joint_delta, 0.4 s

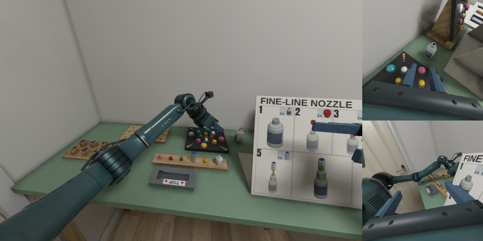R joints 31 37 17 111 -57 90 -25, 388 -229 1062, 12 99 -7, 99 -12 -12, 110. L joints 70 7 -44 59 -113 67 -24, 666 -36 906, 40 -65 -65, -86 -52 0, 32. Torso joints 255. Base. Camera 119 18 1212, 87 18 -46, 20 -98 0

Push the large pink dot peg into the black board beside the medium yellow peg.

R498499501500499500499500 L515585554605533598527558 T501 B500500500
